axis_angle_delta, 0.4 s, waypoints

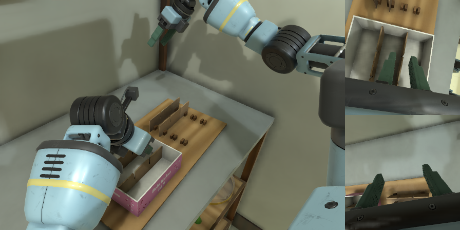R 735 -200 248, 42 33 -85, 25 -94 -24, 70. L 490 67 116, 11 -56 -82, -98 -20 1, 25. Base. Camera 140 345 559, 54 -58 -61, -70 -71 6

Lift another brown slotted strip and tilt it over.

right position: 0.0 0.0 0.0
left position: 7.5 -13.5 -0.6; rotation: -0.93 -0.01 0.35 1.0; gripper: 2.4
